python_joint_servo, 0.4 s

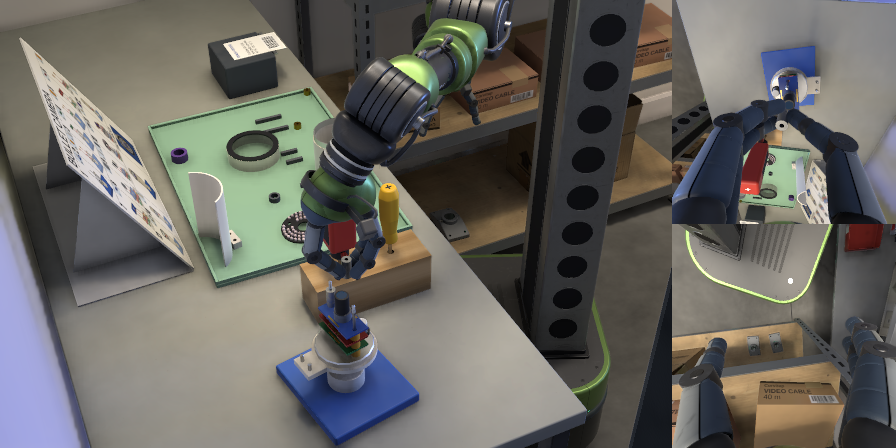R joints 20 -11 38 -22 -58 -30, 116 -245 656, 6 15 -99, 91 40 12, 126, tips 0 -75 146, 12 74 147, -12 74 147. L joints 68 26 82 26 -82 136, 332 740 1100, -5 -3 -100, 93 37 -6, 3, tips 0 11 146, 12 -7 146, -12 -11 147. Torso joints 839. Base. Camera 298 1639 1902, 4 -77 -63, -100 -1 -4
right.servo_j([0.351, -0.184, 0.659, -0.382, -1.013, -0.524])
right.gripper.move(0.126)
right.move_thumb(0.000, -0.075, 0.146)
right.move_index(0.012, 0.074, 0.147)
right.move_middle(-0.012, 0.074, 0.147)
left.servo_j([1.192, 0.449, 1.433, 0.453, -1.423, 2.374])
left.gripper.move(0.003)
left.move_thumb(0.000, 0.011, 0.146)
left.move_index(0.012, -0.007, 0.146)
left.move_middle(-0.012, -0.011, 0.147)
torso.move(0.839)
base.move(0.000, 0.000, 0.000)

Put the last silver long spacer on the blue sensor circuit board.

left.servo_j([1.196, 0.444, 1.366, 0.433, -1.327, 2.386])
left.gripper.move(0.000)
left.move_thumb(0.000, 0.009, 0.145)
left.move_middle(-0.012, -0.007, 0.146)
